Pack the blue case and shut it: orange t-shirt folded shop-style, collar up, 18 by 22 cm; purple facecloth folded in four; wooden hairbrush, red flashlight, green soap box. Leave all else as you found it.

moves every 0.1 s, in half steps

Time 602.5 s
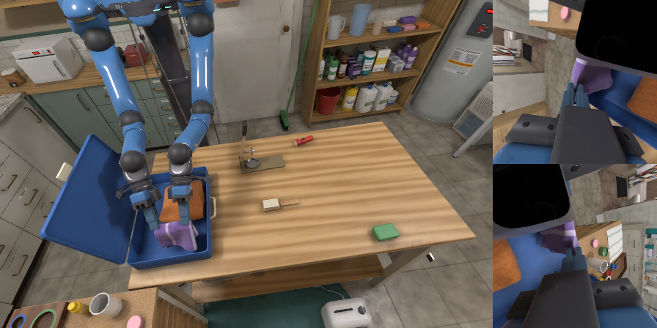C549 R412673335523571433503431428004e367645446 L436673338499571430487569571007e443647457

hold
hold
hold
hold
hold
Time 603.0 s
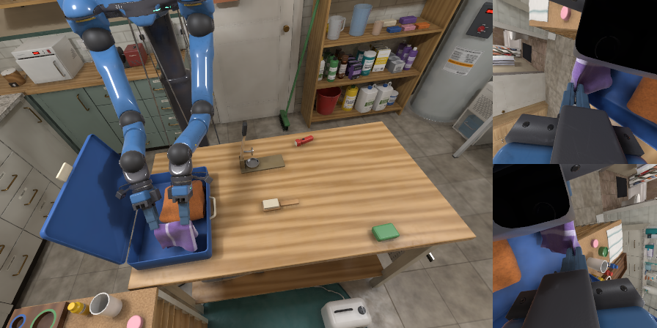C549 R412673335523571433503431428004e367645446 L436673338499571430487569571007e443647457

hold
hold
hold
hold
hold
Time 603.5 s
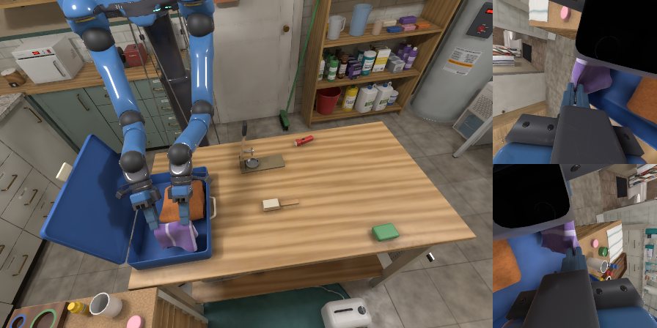C549 R412673335523571433503431428004e367645446 L436673338499571430487569571007e443647457

hold
hold
hold
hold
R499500498
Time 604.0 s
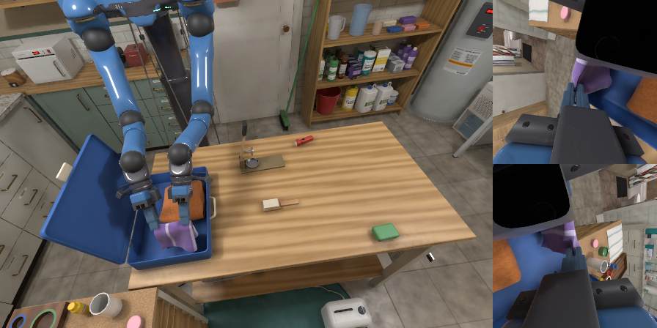C549 R412673335523571433503431428004e367645446 L436673338499571430487569571007e443647457

R501500490497500499500 L502500492497500499500
R503500480496500500500 L505500481495500498500
R502500476496500500500 L505500476
R502502476495500498500 L504500475496500500500
R503500477 L505500476495500498500
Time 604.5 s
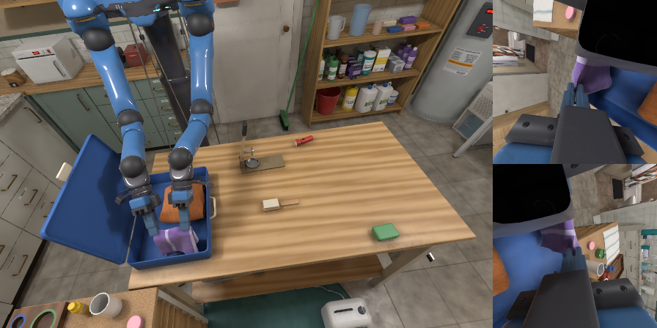C549 R412673330523569431503429430004e368642443 L437673333499569428487571569007e443643454

R503500477496500500500 L504502479495500498500
R502500476496500500500 L503498477
R502502476495502498500 L504500475496500500500
R504502475495502498500 L503502473495500498500
R502502476496500500500 L502504476495500498500
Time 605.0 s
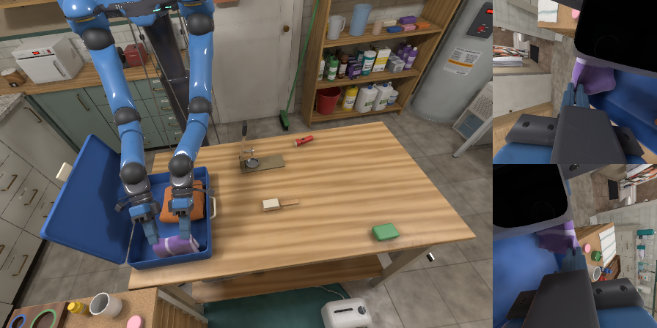C549 R414674322523566428502426433004e369636439 L438674325500566425488574566007e443638450

R501502481496500500500 L504500482
R501504490 L503502489
R501506497 L501506497
R499510503 L499512503
R500514504 L500516504
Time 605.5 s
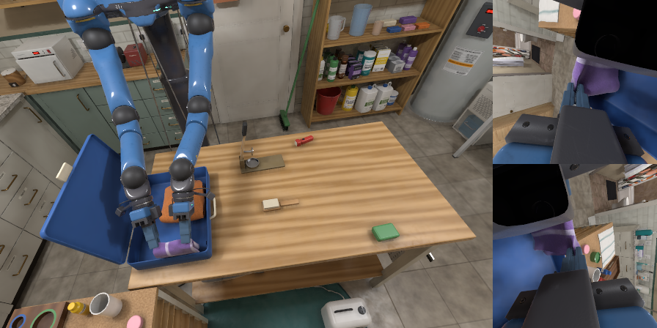C549 R414676320523565427502425434004e370633437 L438677323500566425488575565007e443635447

R499516507 L499516507
R499516510 L500514512
R497514515500500500500 L499512514
R497514520503500501500 L497512520500500500500
R496514525 L496514525503500501500
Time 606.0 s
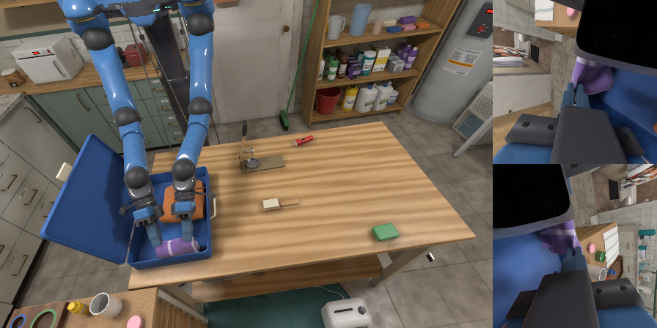C549 R413681324523566428503426433004e369637439 L438681327500566425488574566007e443639451

R496512525503500501500 L497514527504500500500
R497516527504500500500 L497516527504500500500
R496516525505500502500 L497516527504500500500
R496518525505500502500 L496518525505500502500
R497518527505500502500 L496518525505500502500
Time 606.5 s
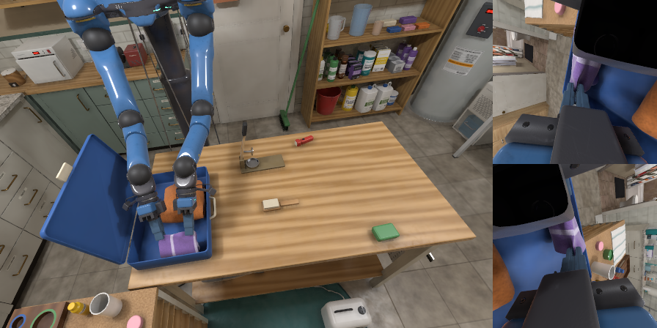C549 R412686331523569432503429429004e368643445 L437686335499570428487571569007e443645456

R497518527504500500500 L497518527504500500500
R498510517503500501500 L498512517503500501500
R498502505
L500498500502500499500
R500502500502500499500
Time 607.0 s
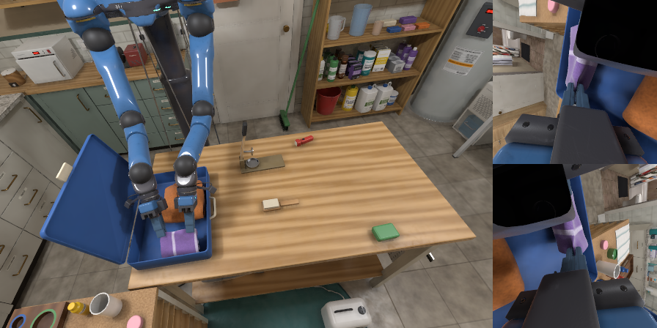C549 R412688334523570433504430428004e367646447 L437688337500571430488569571007e443648458

hold
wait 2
R500498500
R500498504 L500498504
R498494513501500502500 L498496513501500502500
R496494518 L497494520
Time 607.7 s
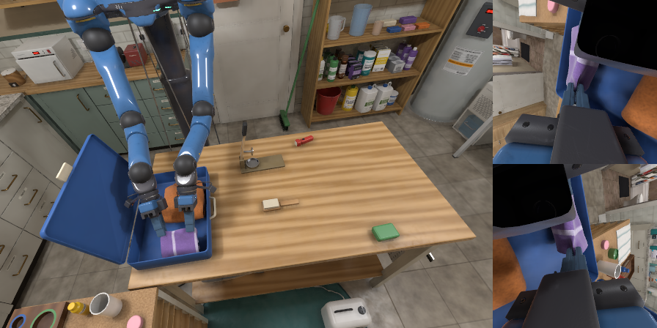C549 R412687335523571433504431428004e367647448 L437687338499572430487569571007e443649459

R497492520 L497494520503500501500
R497494520502500499500 L499494519
R498496517503500501500 L499498519
R498498517 L498498517
R497500520 L498498517503500501500
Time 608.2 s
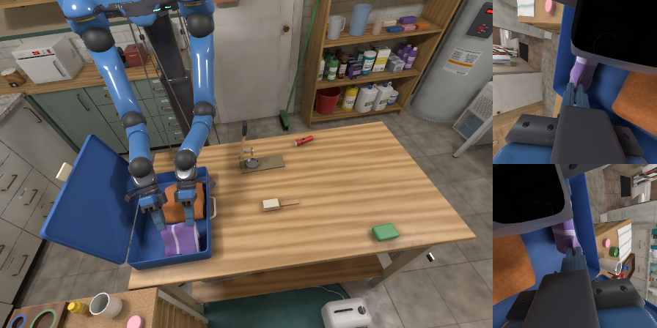C549 R411686341523572434504432427004e365651452 L436686344499572431487568572007e443652464

R496500518502500499500 L497500520
R498498517503500501500 L497500520
R496502518 L498502517502500499500
R498502517 L498502517
R498502513502500499500 L499500514503500501500
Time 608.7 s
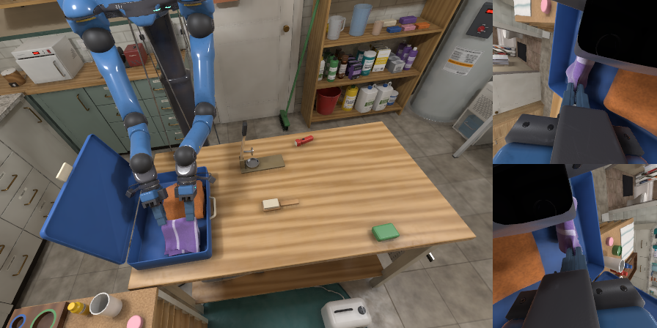C549 R411686345523573435504433426004e364654456 L435687349499573432487567573007e443655467

R499502507
hold
hold
L500500500
hold
R498500501 L499500503
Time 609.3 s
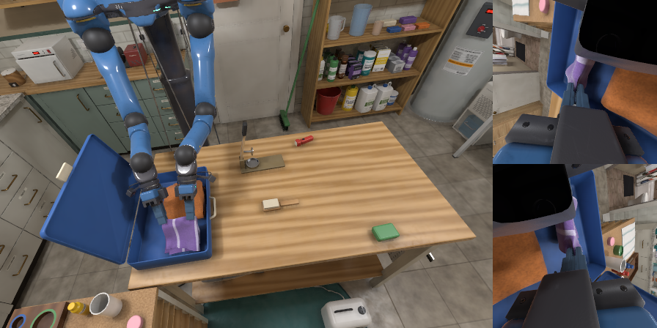C549 R411687346523573436504433426004e364654456 L435687349499574433487567573007e443656468

R498506505503500501500 L499508507502500499500
R498514513 L498516513504500500500
R497518515505502502500 L498518513505500502500
R498518513505502502500 L498518513504500500500
R498520513505500502500 L498520513504500500500
